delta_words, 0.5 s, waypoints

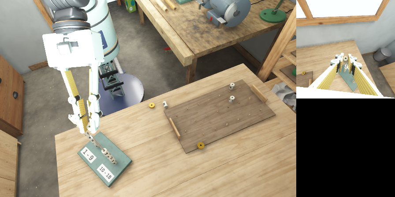R -219 439 241, 1 75 -66, -100 1 0, 18. Camera 805, -10 81 58, 99 12 0

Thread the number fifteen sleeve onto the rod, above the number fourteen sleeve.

R left 17 down 11 near 5 cw 1 tipleft 1 close 18
